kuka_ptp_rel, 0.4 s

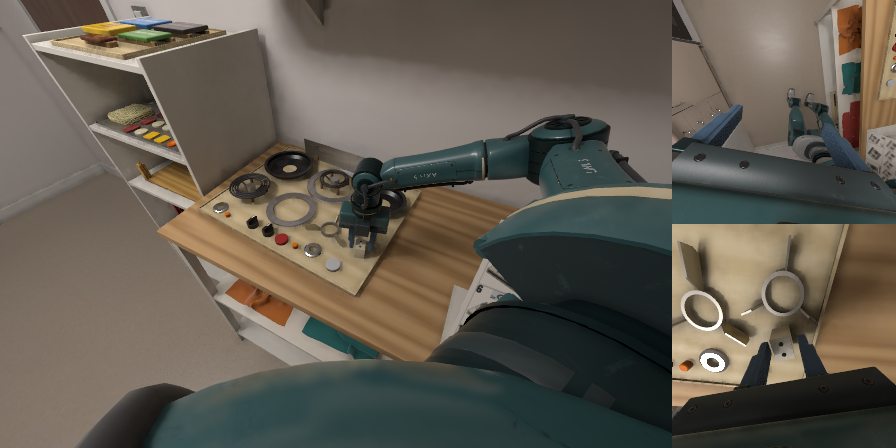R joints 74 66 -99 102 -102 69 85, 417 -344 47, 0 1 -100, -72 -70 0, 38. L joints -4 133 35 104 139 -101 34, 328 296 493, 0 0 -100, 0 -100 0, 110. Torso joints 494. Base. Head -34 46. Camera 96 -46 564, 58 -39 -72, -56 -83 0

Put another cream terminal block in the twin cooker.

R: PTP_REL {A1 -0.45, A2 -0.30, A3 -0.11, A4 -0.44, A5 -0.23, A6 -0.49, A7 -0.01}
